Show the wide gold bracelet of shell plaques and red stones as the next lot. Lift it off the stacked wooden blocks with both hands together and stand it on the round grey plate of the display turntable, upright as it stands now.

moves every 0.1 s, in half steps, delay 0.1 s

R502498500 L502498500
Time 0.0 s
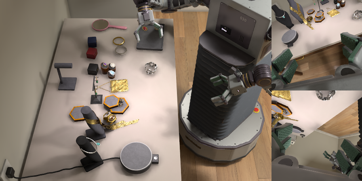C550 R510806591519563424598496521112e544830701 L579805497417555507511504599112e696846507

R498500491
R490504478500500500496
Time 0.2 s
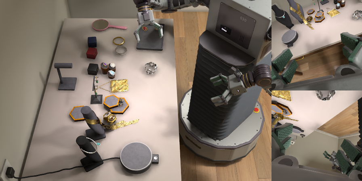C550 R510806590519563424598496521112e543830701 L579805497417555507511504599112e696846507

R483508460
R476512446500500500496
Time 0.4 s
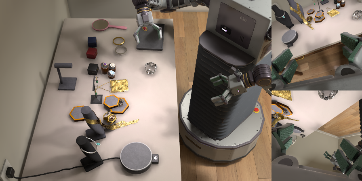C550 R508807586519563424598495521108e540828700 L579805497417555507511504599112e696846507

R473512440501498504500
R471514437504496509500
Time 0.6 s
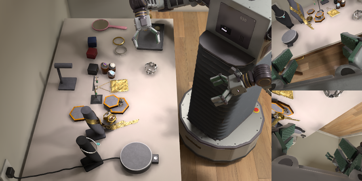C550 R505809579519563425598496522104e534825698 L579805497417555507511504599112e696846507

R471514437508496514497e434442483
R474512446508496514500e439430488
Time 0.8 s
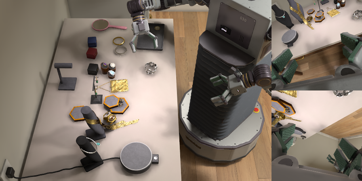C550 R502811573518566427597500524102e527819696 L579805497417555507511504599112e696846507

R476510457508494514500e450444482
R477508461508494514500e462484462
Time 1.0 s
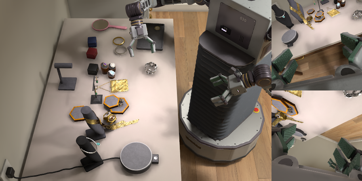C550 R499812568516569430597503526101e522812695 L579805497417555507511504599112e696846507

R479508459506494513496e471520439
R477510451507494516500e475542418
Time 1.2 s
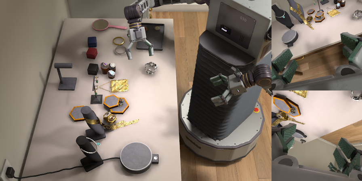C550 R496813563515572432596507528098e519814689 L579805497417555507511504599112e696846507

R471512441511492518500e475548395
R468514433512490521496e474536391
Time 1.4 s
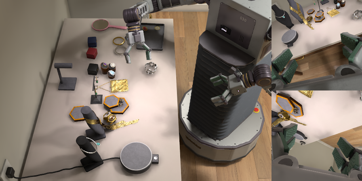C550 R493815557512575435594512531097e516819678 L579805497417555507511504599112e696846507

R463516426514490523500e471512397
R460518423514490523497
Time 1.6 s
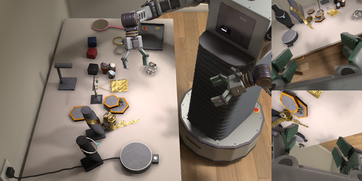C550 R489817549509579440592518536093e513820667 L579805497417555507511504599112e696846507

R455518418515488525500
R452520413515488527496
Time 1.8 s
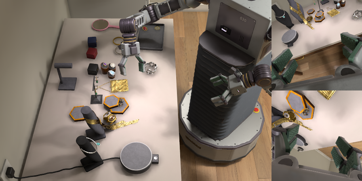C550 R484820540504583444588523541091e510818657 L579805497417555507511504599112e696846507

R451520415515488527500
R451520417515488527497
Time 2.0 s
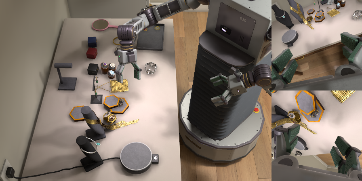C550 R479822531499586450584528547087e508816646 L579805497417555507511504599112e696846507

R452518421513490525500
R457516428512490523500e501476413
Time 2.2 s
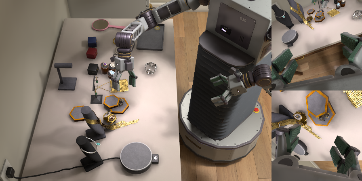C550 R474825522493589454579533552085e507812637 L579805497417555507511504599112e696846507

R459514437512492521500
R464512444510492520496
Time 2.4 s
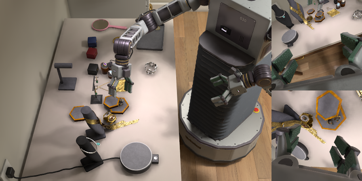C550 R469827515488590459574536557085e508810628 L580805497417555507511504599112e696846507

R468510453507494518500
R473510460506494513500
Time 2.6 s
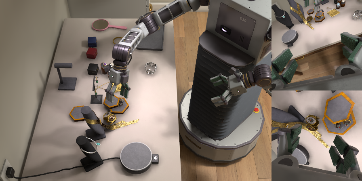C550 R466828509484591461570538560081e508807622 L580805497417555507511504599112e696846507

R478506467506496511500
R483506474504496509500
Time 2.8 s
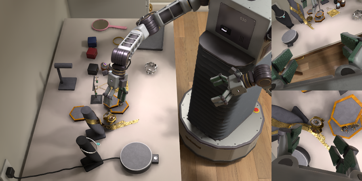C550 R463829505481591463568539562081e509804617 L580805497417555507511504599112e696846507

R489502486503498507500
R495500495
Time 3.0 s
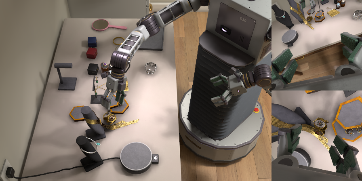C550 R462830503479591465566540564081e510803615 L580805497417555507511504599112e696846507

hold
hold
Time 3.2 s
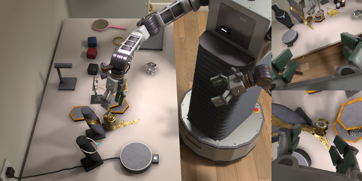C550 R462830503479591465566540564081e510803614 L580805497417555507511504599112e696846507

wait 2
R501496504
R503494505
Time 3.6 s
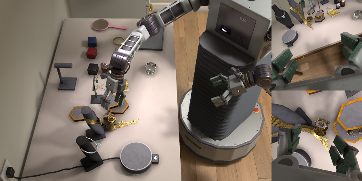C550 R462830503479591464566540563081e509803615 L580805497417555507511504599112e696846507

hold
hold
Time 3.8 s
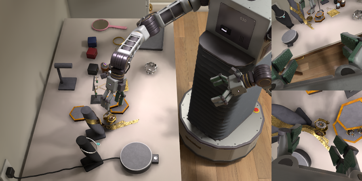C550 R462829503479591464566540563081e509803615 L580805497417555507511504599112e696846507

hold
R498506500504498499495
